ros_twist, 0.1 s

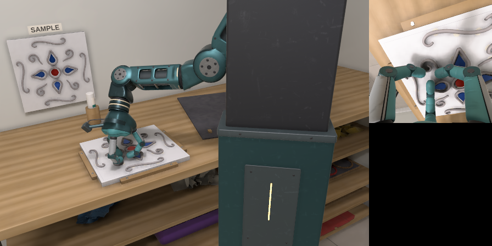R 13 430 26, 0 0 -100, 100 -7 0, 21, tips 0 -20 136, 16 9 136, -15 9 136. Base. Camera -808 30 538, 89 22 -41, 22 -97 -4

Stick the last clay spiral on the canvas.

twist: {linear: {x: 0.000, y: 0.000, z: -0.019}, angular: {x: 0.04, y: 0.02, z: 0.04}}
gripper: {position: 0.023}
thumb: {thumb_x: 0.000, thumb_y: 0.000, thumb_z: 0.000}
index: {index_x: 0.000, index_y: 0.000, index_z: 0.000}
middle: {middle_x: 0.000, middle_y: 0.000, middle_z: 0.000}
cmd_vel: {linear: {x: 0.000, y: 0.000}, angular: {z: 0.00}}
